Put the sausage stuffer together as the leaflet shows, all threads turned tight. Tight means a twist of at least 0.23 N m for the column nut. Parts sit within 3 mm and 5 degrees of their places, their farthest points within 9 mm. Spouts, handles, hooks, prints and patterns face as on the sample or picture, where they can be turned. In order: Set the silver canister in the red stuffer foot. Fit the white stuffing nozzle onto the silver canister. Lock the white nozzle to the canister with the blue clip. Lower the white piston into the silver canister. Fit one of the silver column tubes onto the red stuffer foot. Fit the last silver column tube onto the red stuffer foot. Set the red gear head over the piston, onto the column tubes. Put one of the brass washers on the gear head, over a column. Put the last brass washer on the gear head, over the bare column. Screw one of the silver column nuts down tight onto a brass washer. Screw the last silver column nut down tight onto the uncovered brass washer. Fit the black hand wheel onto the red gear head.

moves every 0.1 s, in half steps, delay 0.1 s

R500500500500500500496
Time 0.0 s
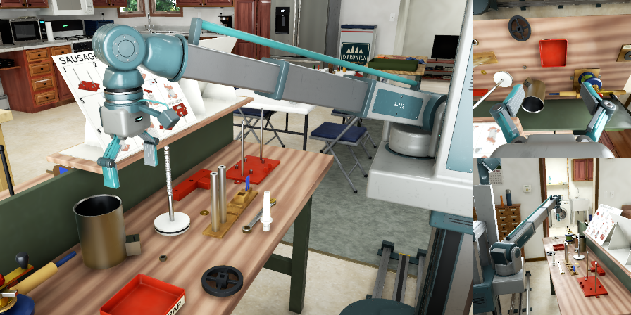C522 R451575412500600500456500410096e471524425

R497502507500502500500
R490508518503506501481
R478518540506514501500
R464528566509524503473
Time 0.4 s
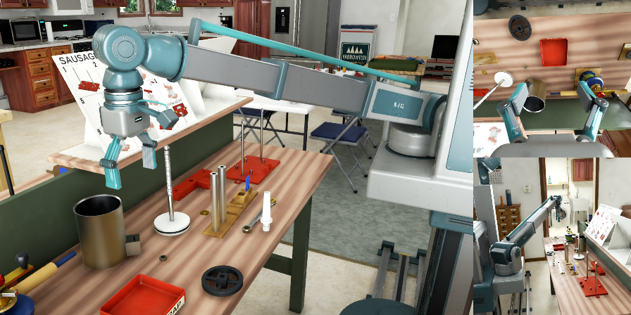C522 R450575414500600501455501411081e470524426

R454538587513534506500
R446546601514540507472
R444552605516544506500
R442556606515544509484
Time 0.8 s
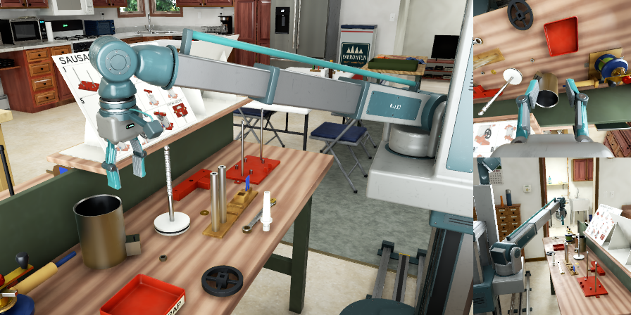C522 R443581427498600508439505421044e466529434

R445556600515544509500
R453554590516542511492
R461546575516542514500
R468542561516542514500
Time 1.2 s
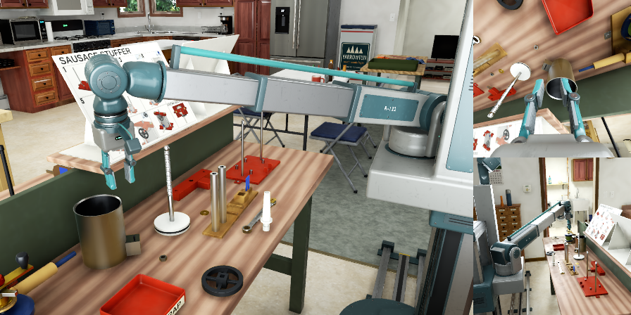C522 R434590443496598517421507439030e459538444

R473538551514542515500
R479534542514542515500
R483538540515542516500
R484546539514540517500
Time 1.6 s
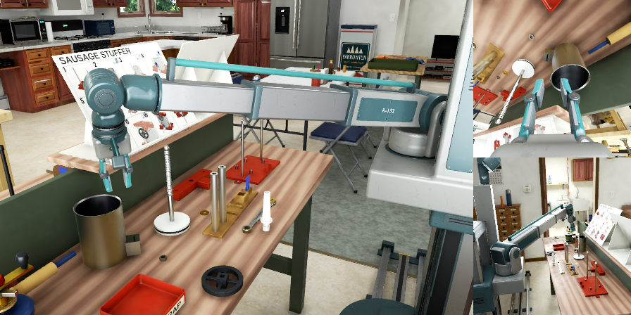C522 R430596451493596526409505459030e456545447

R486550533510532512500
R489548526
R493538519502508503500
R498524511501502502500
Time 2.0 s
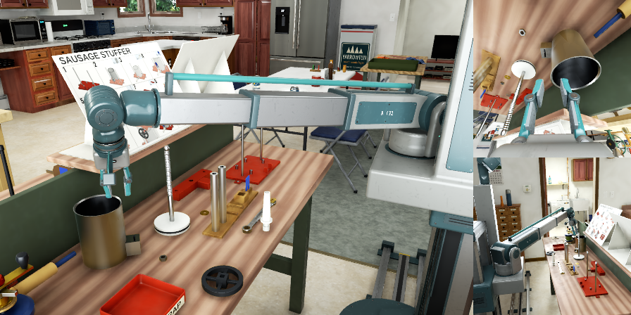C522 R428604457492594533403501475030e455553448

hold
hold
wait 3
R499512503
R498528508
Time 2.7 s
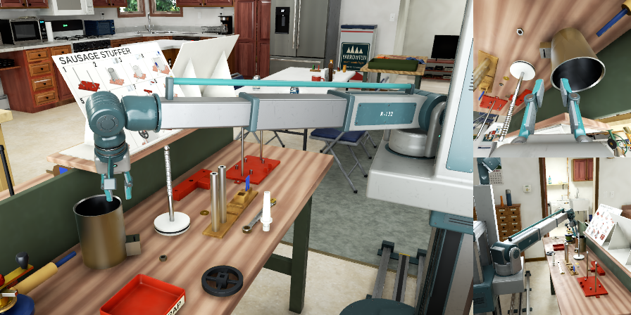C522 R428606458492594533403500476030e455555449

R498548516
R497562521
R495568522
R494564520500498500500
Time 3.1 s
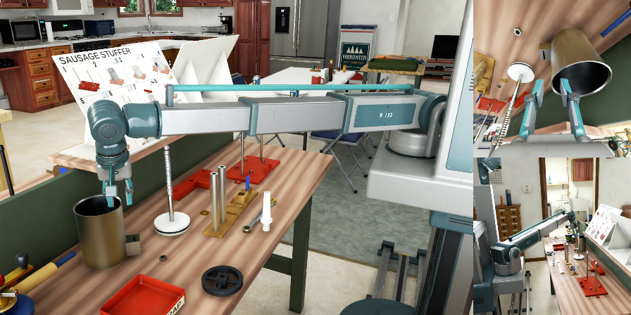C522 R427612460492594533403500476030e455561451

R495552518
R497538514
R498522508
hold
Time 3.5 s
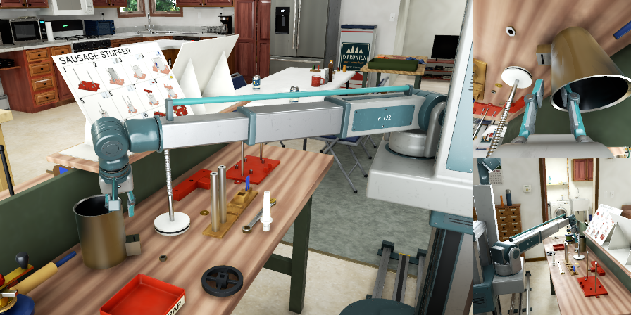C522 R426622463492594533403500475030e454569454

hold
hold
R500500500500500500470
hold
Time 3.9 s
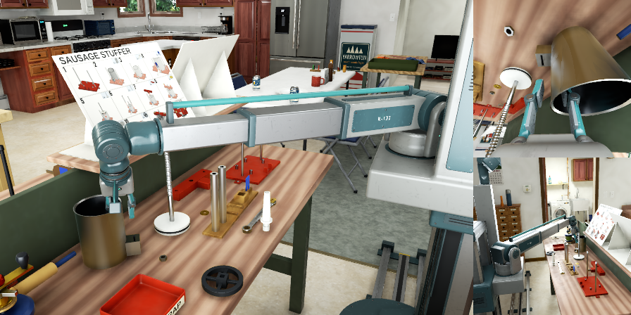C522 R426623463492594533403500475030e454570454

hold
hold
hold
hold
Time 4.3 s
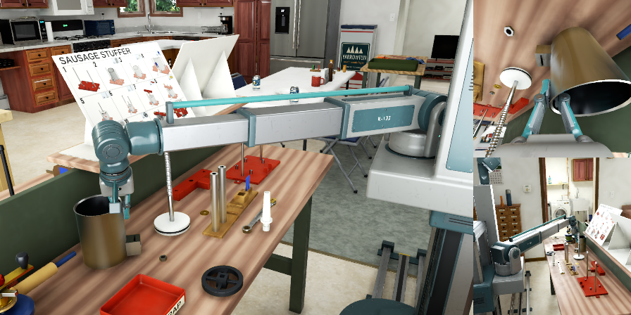C522 R426623463492594533403500475005e454570454

hold
hold
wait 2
R510488493
R522472486
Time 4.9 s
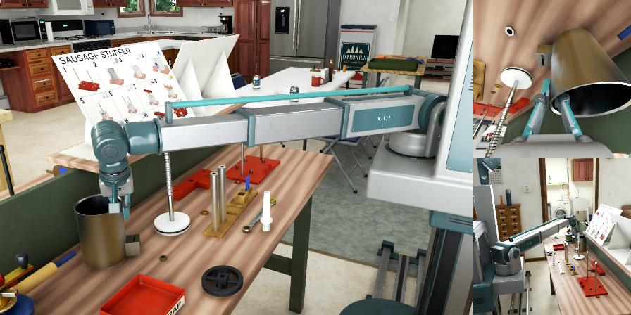C522 R426623463493594533403501475005e453570454

R544446472
R561420465
R569392474499504506500
R569376493497506507500
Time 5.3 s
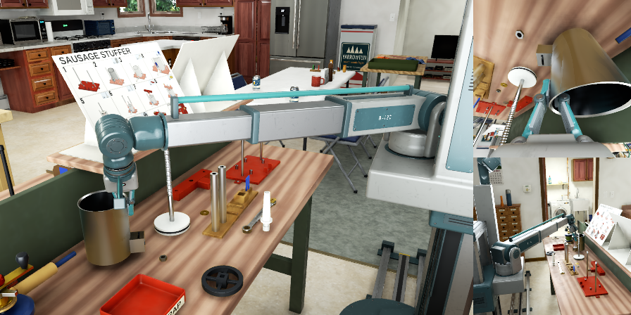C522 R432617460492594533403501475005e459565451

R566366514497508509500
R564364525497508509500
R562362529497510509500
R561362532497510509500
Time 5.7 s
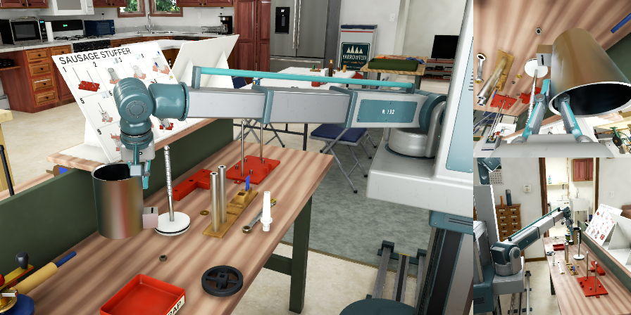C522 R442597460491594532402498478005e470548453

R562364536497510509500
R563368543497510509500
R565376553497510509500
R568384565497510509500
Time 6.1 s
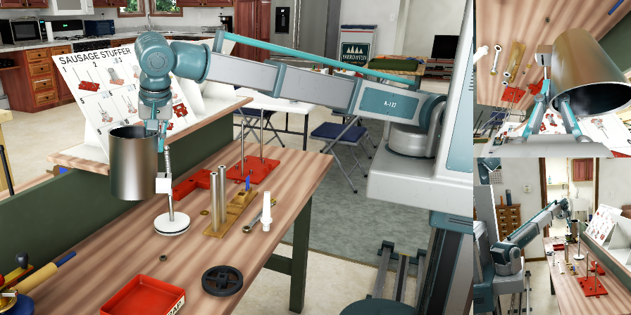C522 R452576466489594531402493484005e481529459

R572396582498512508500
R574410595499512510500
R572428608501512509500
R572444615501512509500
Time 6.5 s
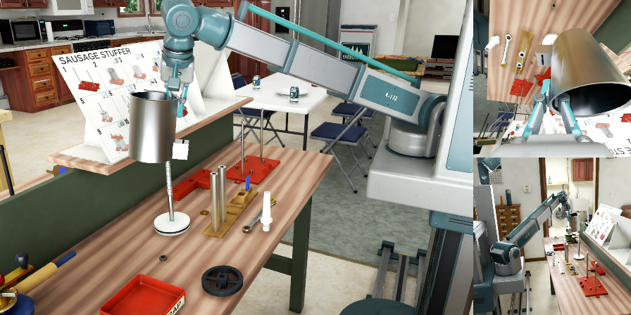C522 R464559478487594530401489490005e492514470

R569460625503512508500
R567474630503512508500
R564486635503512508500
R564494635503512508500
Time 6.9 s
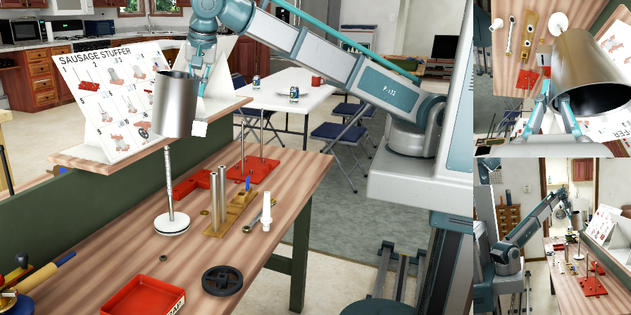C522 R475552497486594532401486497005e504509487

R562500636505510508500
R562502636505510508500
R560502637505510508500
R559502636505510508500
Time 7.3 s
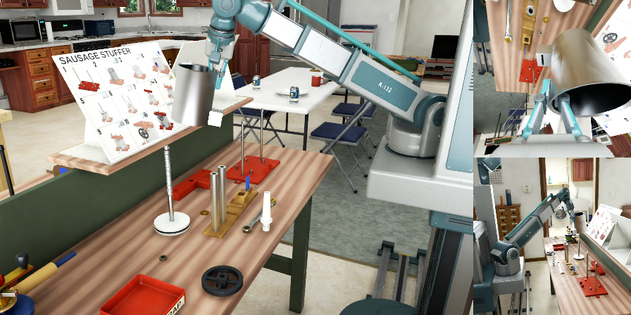C522 R485552519485593534401483502005e515511505

R559502636505510508500
R561502635505510508500
R562502636504510509500
R562502636504510509500
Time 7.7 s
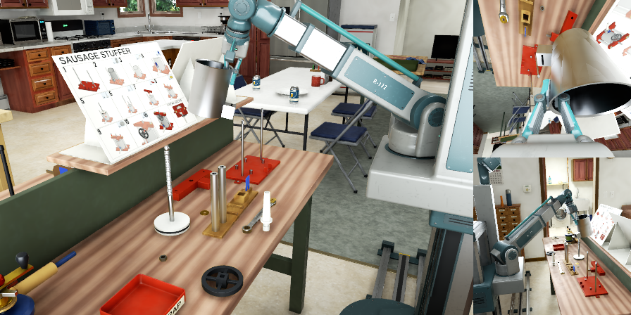C522 R495553541484592537402480507005e525513522

R562504636504512507500
R561506635504512507500
R560514633504512507500
R561522632503512505500
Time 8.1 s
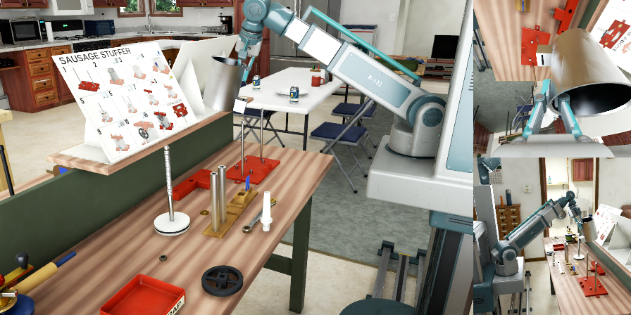C522 R504555564484591539404477513005e535516540

R564540625501514502500
R560556616500516500500
R556582595497520495500
R551604572495522492500
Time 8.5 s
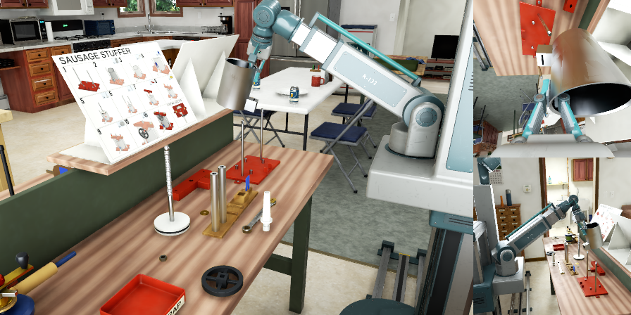C522 R515561584487590541405477520005e543522556

R542624539490522485500
R533634514489522483500
R525640498488522482500
R521642489491520482500
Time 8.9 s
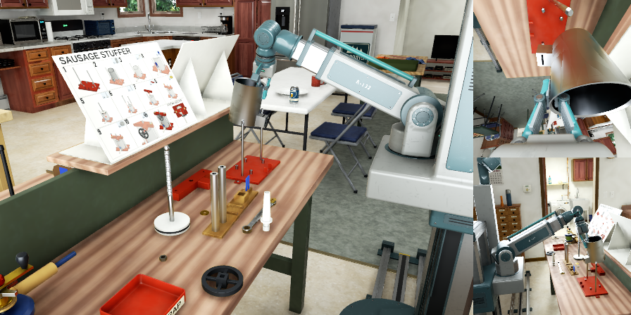C522 R522580594499593538407486533005e545536565

R517638486493516485500
R515630486493512490500
R510604489
R506576491
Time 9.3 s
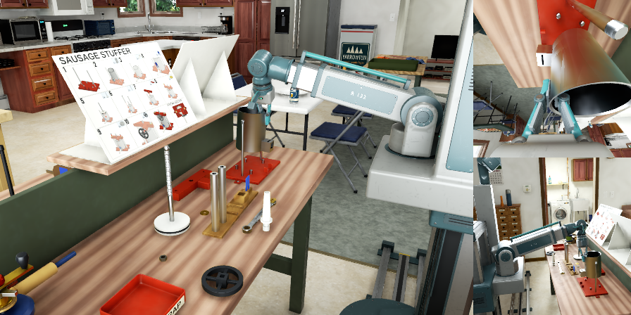C522 R525603592512594532410497543005e541555566

R502542496
R501516497501500502500
hold
hold
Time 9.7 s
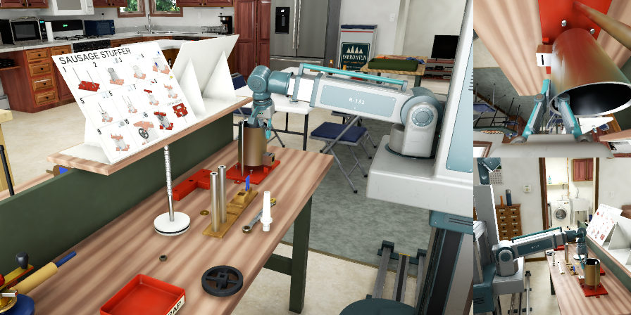C522 R526614592514594531410499544005e541563566

hold
R502496499502500503500
hold
hold
hold
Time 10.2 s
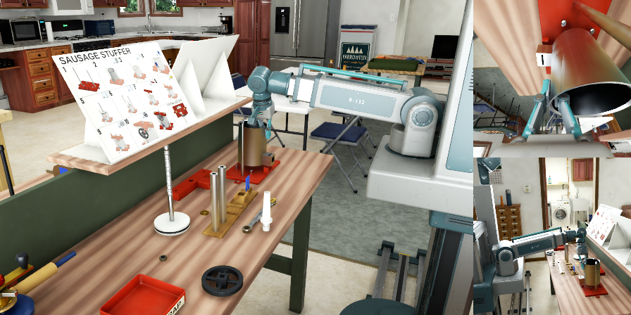C522 R526614592514594531410498544005e542564566

hold
R498498501499496498500
R498502501497492495500
hold
hold
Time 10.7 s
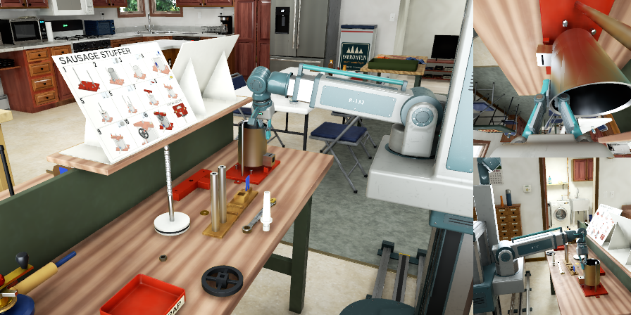C522 R526615592515594530409501542005e541564566

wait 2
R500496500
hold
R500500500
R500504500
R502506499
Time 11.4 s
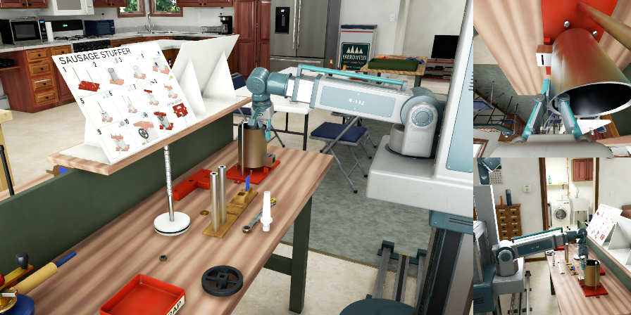C522 R526615592515594530409502541005e540564567

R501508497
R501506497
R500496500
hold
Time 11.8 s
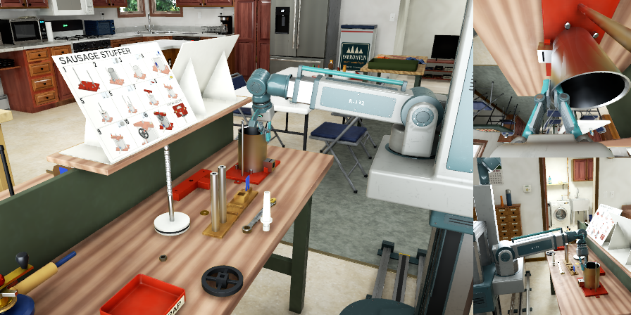C522 R526616592515594530409502540004e541565566

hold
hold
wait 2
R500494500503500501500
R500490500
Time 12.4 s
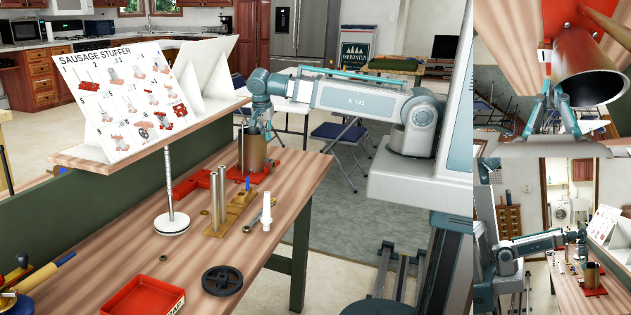C522 R526616592515594530409502540004e541565567

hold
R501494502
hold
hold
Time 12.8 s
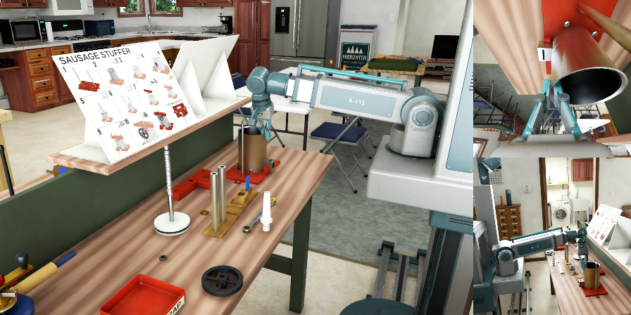C522 R526614592515594530408502540004e540564566

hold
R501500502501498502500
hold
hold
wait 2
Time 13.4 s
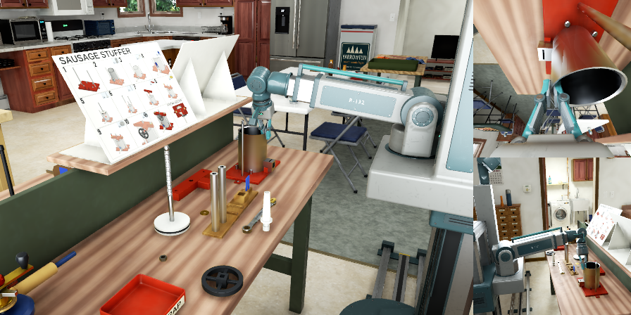C522 R526614592515594531408502539004e541564566

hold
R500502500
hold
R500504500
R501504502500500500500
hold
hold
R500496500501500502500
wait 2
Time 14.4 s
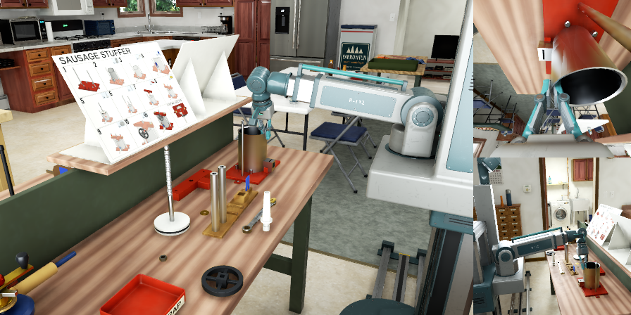C522 R526614592515594531408502539004e541564566

hold
hold
hold
R501500502500500500514
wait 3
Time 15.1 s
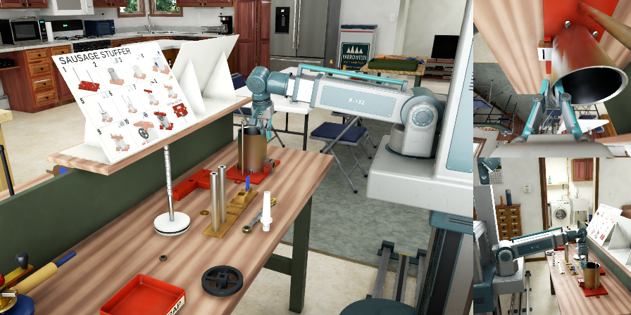C522 R526614592515594530408502539014e540564567

hold
hold
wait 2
R497488495
R496472491
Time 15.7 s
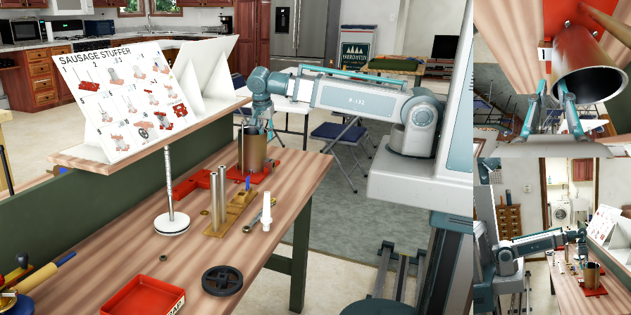C522 R526614592515594531408502539020e541564567

R490442480
R488414474
R488394474
R491390479
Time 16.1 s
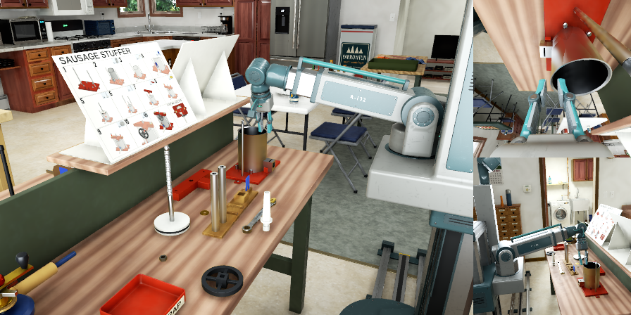C522 R524605589515594531408502539020e539558565

R495406489
R497430495
R499460498
R500482500
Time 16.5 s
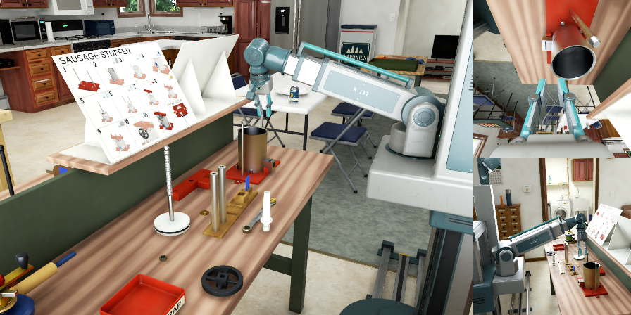C522 R523590587515594530408502539020e538545563

hold
hold
hold
B500502500
B500506500
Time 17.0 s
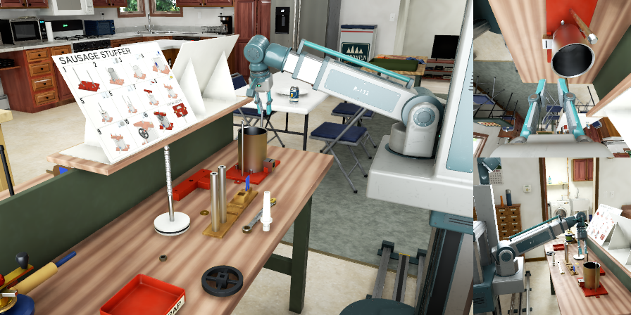C522 R523589587515594530408502539020e538543563

B500513500
B500520500
B500528500
B501534500
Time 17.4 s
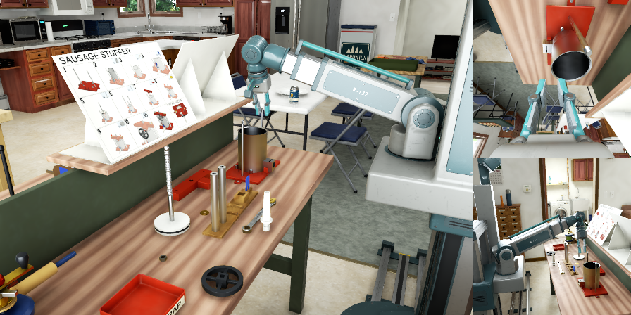C522 R521589582515594530408502539020e536543559

B501541500
B500547501
B500552501
B501557500
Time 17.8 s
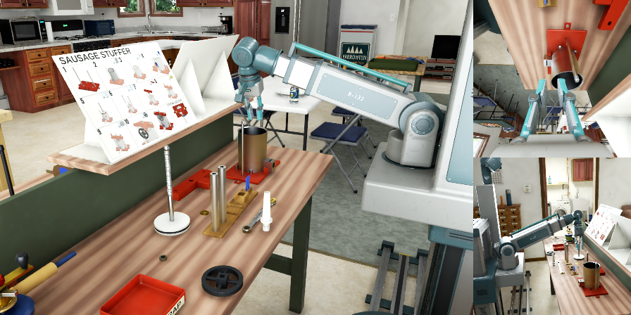C522 R513589566515594530408502539020e528543544

B501562500
B500566500
B500569501
B501572500
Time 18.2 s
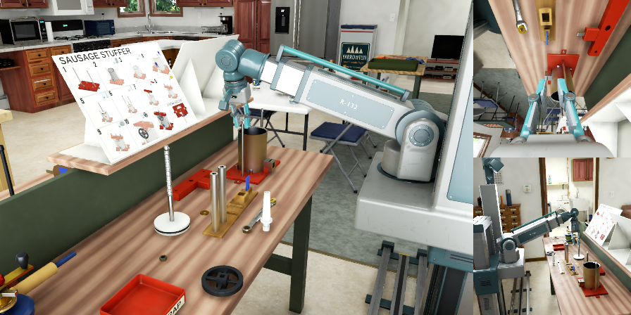C522 R501589542515594531408502539020e517543522

B501574500
B501576500
B501577501
B501577501
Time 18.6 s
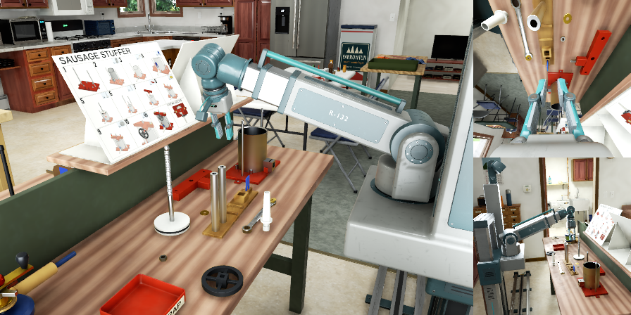C522 R488589515515594531408502539020e504543494

B501576500
B501575500
B500573500
B500570501
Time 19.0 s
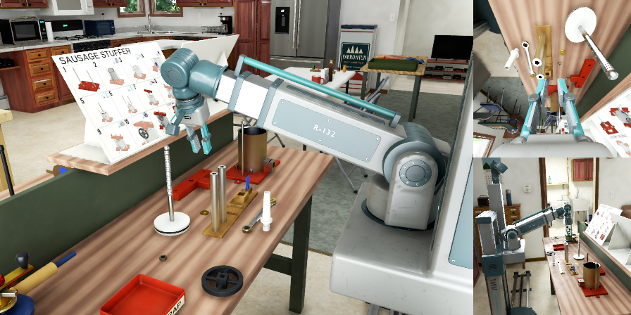C522 R473589486515594531408502539020e489543466

B501567501
B502564500
B501559500
B500554500
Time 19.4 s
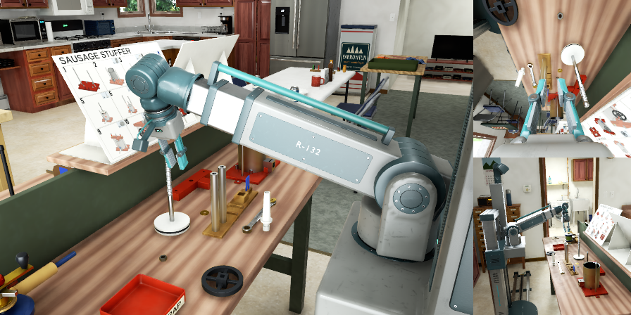C522 R461589462515594531408502539020e477543441

B500549501
B501543500
B501537500
B500530500
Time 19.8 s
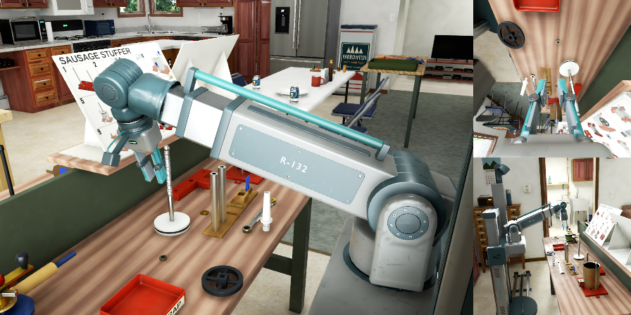C522 R452589444515594531408502538020e468543422

B500523500
B501516500
B500509500
hold
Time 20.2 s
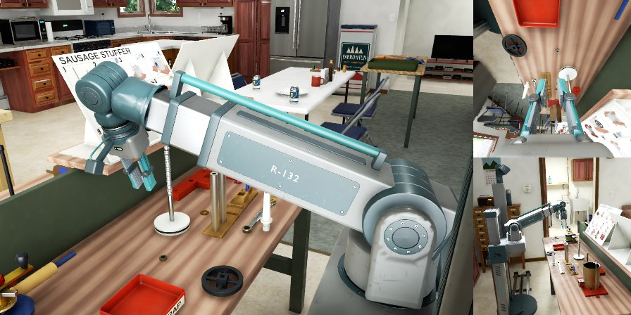C522 R448589436515594531408502538020e463543413

hold
hold
hold
hold
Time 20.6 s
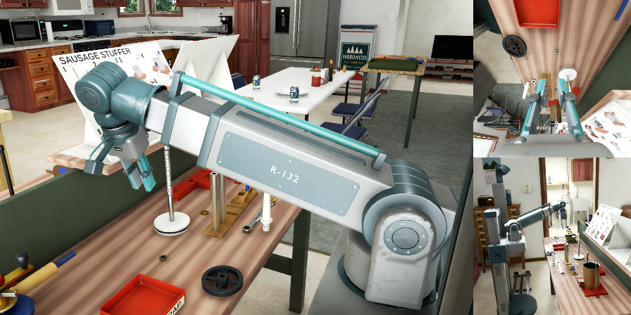C522 R448589436515594531408502538020e463543412

hold
hold
R509500511499502503500
R522498524495504508505
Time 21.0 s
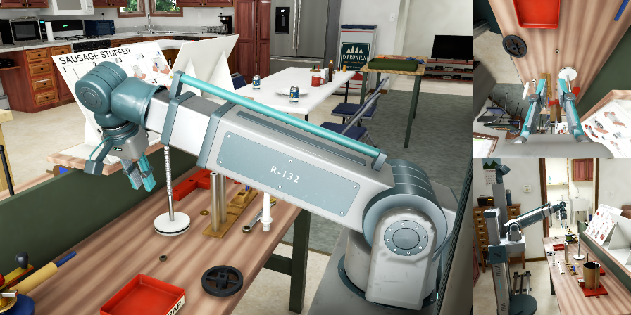C522 R448589436515594531408502538020e463543412

R543494548492508517500
R561488568486514526509
R577486586483518532500
R585486595480520535505
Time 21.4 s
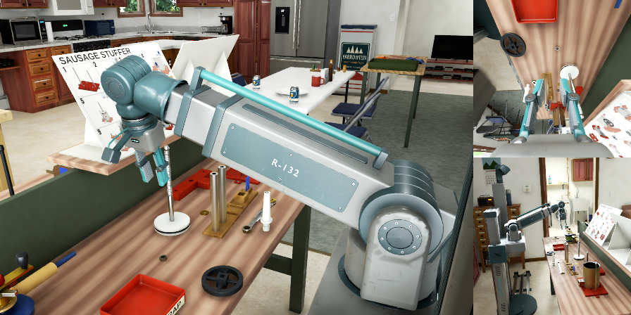C522 R455588444507597525410495543029e471542418

R590488599478520536500
R592488598477520534504
R595488598478520533500
R595490598477520531504
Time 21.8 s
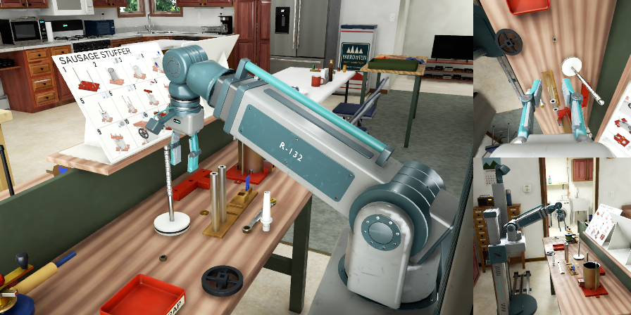C522 R470586459490599512418485554038e491540436

R597496595477520531500
R597506592475520531500
R599518584473522532500
R599530576472522530504
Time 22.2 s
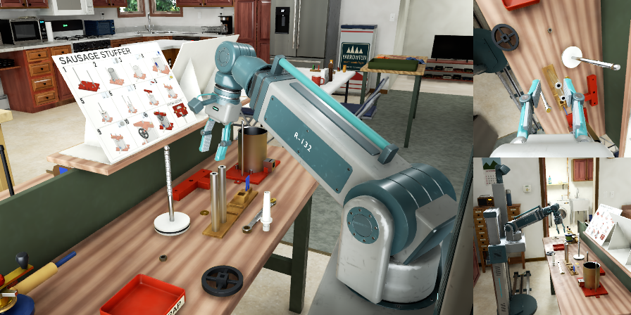C522 R485586475473596501428479566042e511540453

R600542566469520530500
R599554557469520530500
R596566550468518528500
R596574542468520528500
